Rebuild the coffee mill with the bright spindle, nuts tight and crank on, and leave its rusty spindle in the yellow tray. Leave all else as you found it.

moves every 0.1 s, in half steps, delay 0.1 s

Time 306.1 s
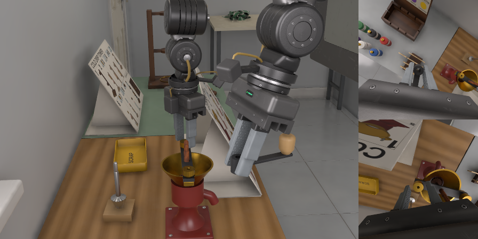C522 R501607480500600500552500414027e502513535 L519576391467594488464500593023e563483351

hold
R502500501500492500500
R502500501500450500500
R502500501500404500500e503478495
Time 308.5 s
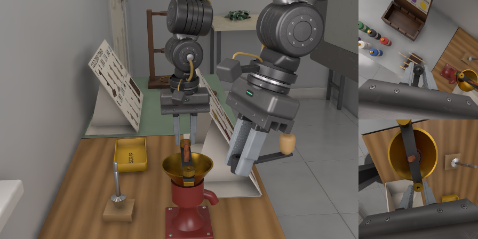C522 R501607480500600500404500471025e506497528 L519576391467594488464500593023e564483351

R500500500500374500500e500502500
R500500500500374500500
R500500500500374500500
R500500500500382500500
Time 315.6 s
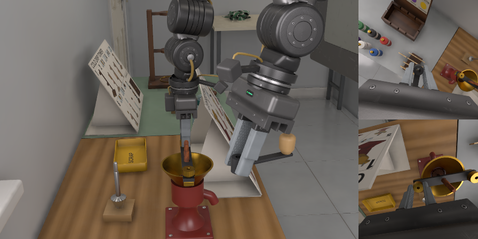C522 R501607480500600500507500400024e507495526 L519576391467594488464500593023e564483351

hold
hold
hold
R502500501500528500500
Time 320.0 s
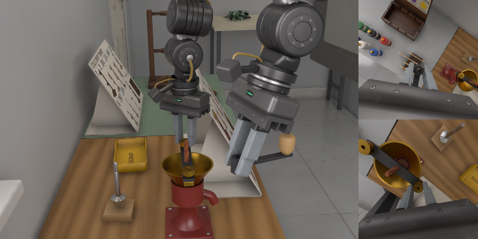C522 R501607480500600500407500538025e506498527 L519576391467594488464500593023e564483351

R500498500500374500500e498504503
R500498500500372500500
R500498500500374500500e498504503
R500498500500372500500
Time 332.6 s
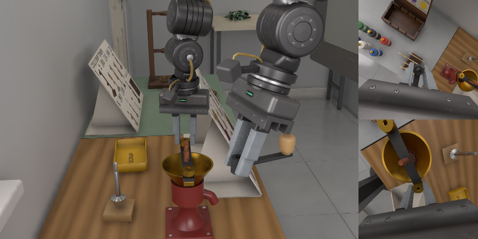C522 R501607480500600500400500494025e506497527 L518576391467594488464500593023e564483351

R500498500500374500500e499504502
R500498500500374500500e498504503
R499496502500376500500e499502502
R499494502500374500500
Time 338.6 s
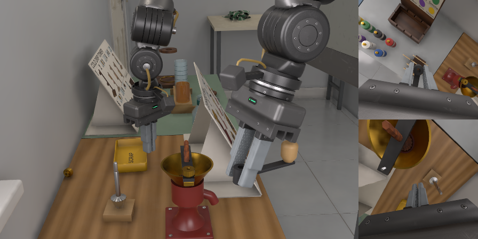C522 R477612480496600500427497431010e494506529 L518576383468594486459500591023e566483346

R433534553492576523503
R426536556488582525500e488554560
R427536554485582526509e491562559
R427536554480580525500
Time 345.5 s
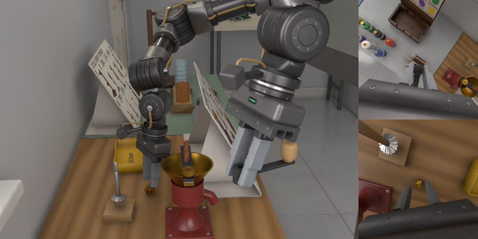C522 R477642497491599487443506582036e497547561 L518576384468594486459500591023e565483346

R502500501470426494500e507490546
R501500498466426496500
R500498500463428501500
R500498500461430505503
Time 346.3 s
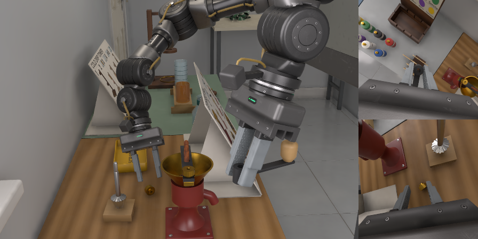C522 R477640497522581445403519488042e500548572 L518576384468594486459500591023e566483346

R501508503460456516500
R501516503471468514503
R503514499484484506500
R501506498
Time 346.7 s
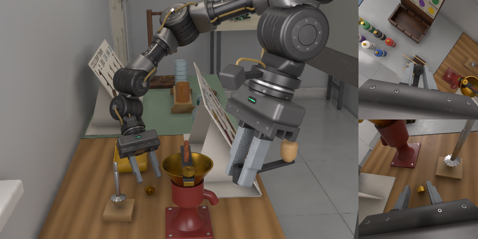C522 R477643497532568434410501457044e500553569 L518576384468594486459500591023e566483346

R500500500499500502500
R500500500
hold
hold
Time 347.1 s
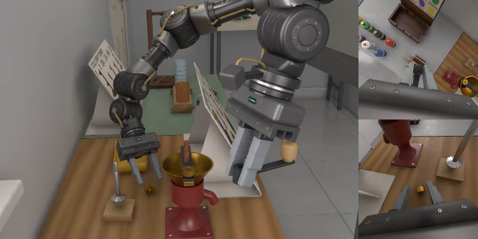C522 R477643497532567433410500457045e500553569 L518576384468594486459500591023e566483346

hold
R500520500501498498500
R498536499
R499536497500498500500
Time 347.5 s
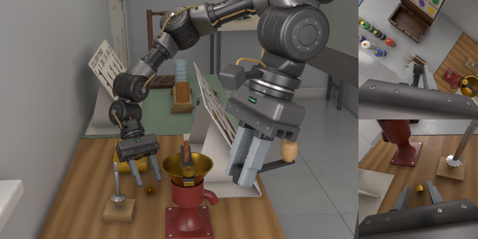C522 R477647497533567433410500456045e500555566 L518576384468594486459500591023e566483346

R498524499
R500516500
R502510501500500500460
R500504500500500500460
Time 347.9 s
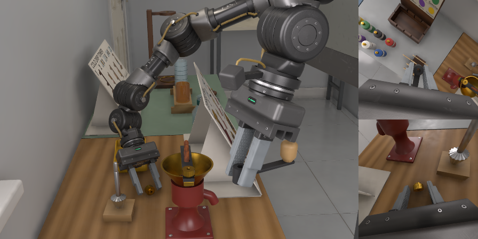C522 R477650497533567433411500455045e501558563 L518576384468594486459500591023e566483346

R500500500500500500460
R500500500500500500469
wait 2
R500496500
R500478500
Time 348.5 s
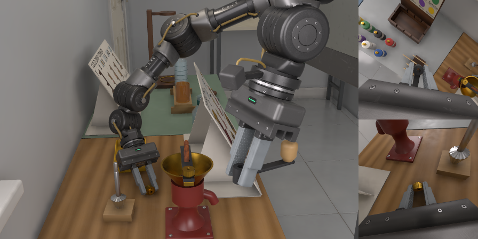C522 R477651497533567433411500455025e501558563 L518576384468594486459500591023e566483346

R497460501502498504500
R481462507513494523500
R465476513526490544500
R454490517535486555500
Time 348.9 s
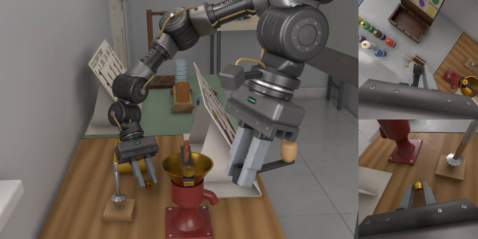C522 R474645498527574439412493453025e498548568 L518576384468594486459500591023e566483346

R451496520538482557500
R449500519541480557500
R448500520542480555500
R450504520545480552500
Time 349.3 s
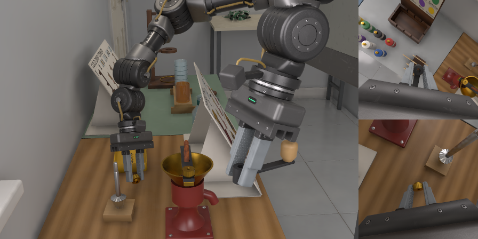C522 R464644501499593464426475438025e495538563 L518576384468594486459500591023e566483346

R449506521547480551500
R449510521550480551500
R449510521552482547500
R451510520554482546500
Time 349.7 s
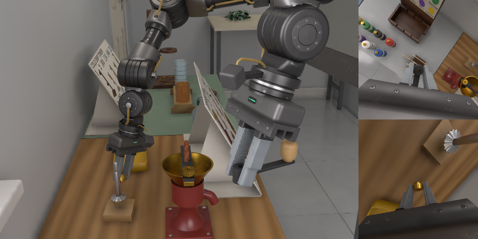C522 R454645506469595493445476420025e492535548 L518576384468594486459500591023e566483346

R452508518555482544500
R457508517552484538500
R465506513545488530500
R478504507527494518500
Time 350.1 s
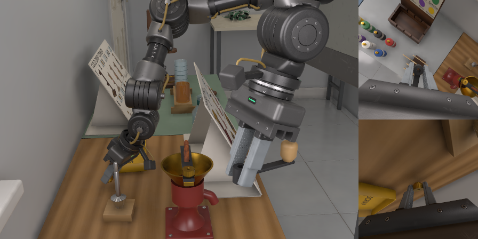C522 R444647510443580520460495408025e494542529 L518576384468594486459500591023e566483346

hold
hold
hold
hold
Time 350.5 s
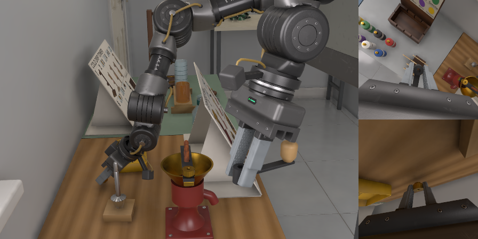C522 R442647510438575525462500407025e495543526 L518576384468594486459500591023e566483346

hold
R503506499
R503512499
R502514501
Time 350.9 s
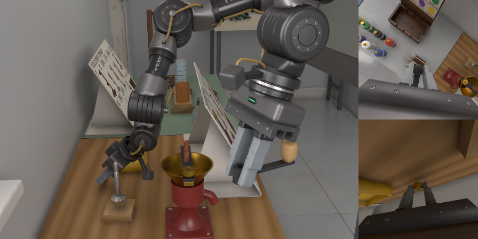C522 R442648510439575525462500407025e495544526 L518576384468594486459500591023e566483346

R500512500
R500508500
R500506500500500500519
hold
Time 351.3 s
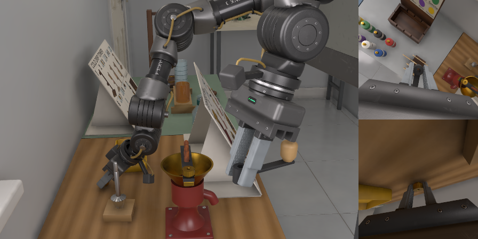C522 R442650510439575525462500408025e496546526 L518576384468594486459500591023e566483346

hold
hold
hold
hold
R503474499
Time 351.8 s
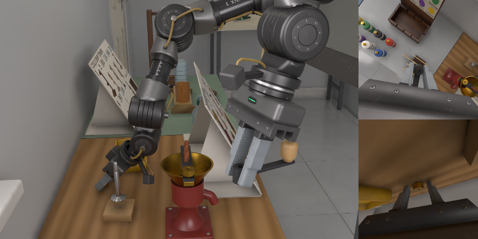C522 R442651510439575525462500408044e496546526 L518576384468594486459500591023e566483346

R504446498494506501500e487464527
R512430486474532506500e485464543
R523432477450558510500e489474541
R531440465436578512500
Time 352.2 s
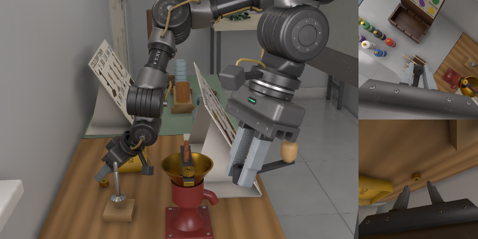C522 R444640508440576525449488415044e493539533 L518576384468594486459500591023e566483346

R533448462433586510500
R534454460433592510500
R533456462434594511500e498482496
R534456460437596511500e495450475
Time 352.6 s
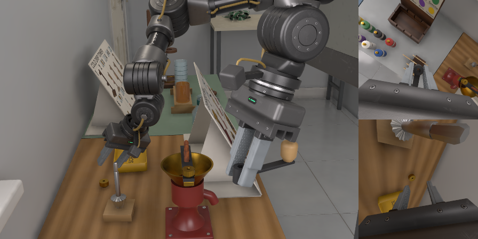C522 R451629501448583521416454473044e493537535 L518576384468594486459500591023e566483346

R534452460439596507500e496436471
R535452459441598506500e499434470
R534454460443600505500e500436471
R536454461448602506500e504440469 Le501502498
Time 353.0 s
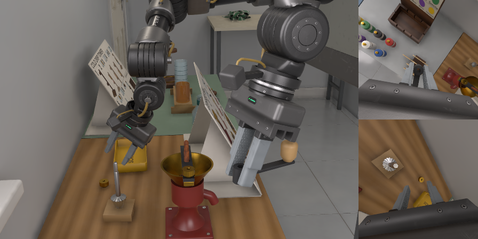C522 R458620492456588517427454551044e492524530 L518576384468594486459500591023e566483346

R535452463449604504500e505446472
R534454460453604502500e506452480
R534454460454606500500e507456483
R534452460457606500500e508456481
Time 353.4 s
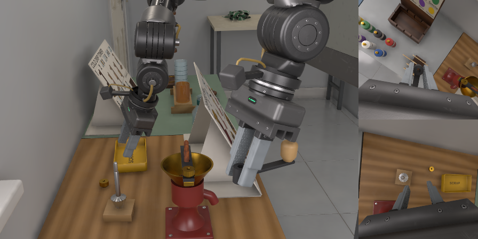C522 R465610484466593514486480597044e493513525 L518576384468594486459500591023e566483346

R536454461461606500497e510456482
R537460460464608500497e512456475
R542464456465610498500e515456471
R545472451469608496500e513472470
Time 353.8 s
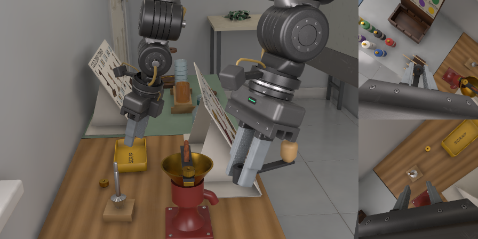C522 R472601476475596510558507581041e496504520 L518576384468594486459500591023e566483346

R552482448470610494500e512482472
R555490443473612494500e510498468
R559498441476612493500e510506463
R563504439480614491500e510512463
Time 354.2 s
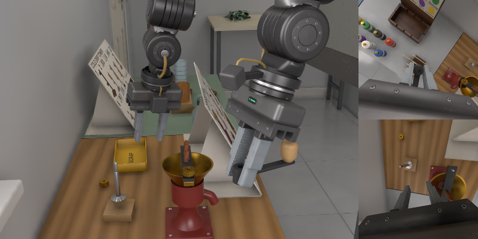C522 R483598465485599506598514514041e498503514 L518576384468594486459500591023e566483346

R564504437482614490500e514510458
R564504437485612490500e512518460
R562504440488606489500e509530465
R551504453492586490500e505532475
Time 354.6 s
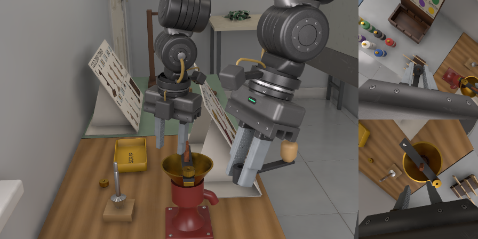C522 R496599452495600502579506439041e500507506 L518576384468594486459500591023e566483346

R537504467494564491500e505526479
R518502483496536495500
R506500494
hold
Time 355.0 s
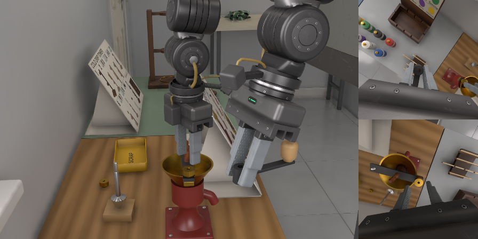C522 R502599446500600500549500413041e501510503 L518576384468594486459500591023e565483346

R500500500
hold
R500510500500490500500
R499530502500472500500
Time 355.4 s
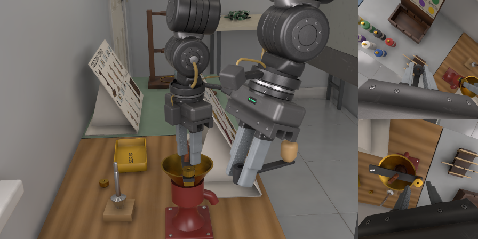C522 R502600446500600500551500414041e501510503 L518576384468594486459500591023e565483346

R497540501500466500500
R498536499500478500500
R500524500
R500514500499498502500
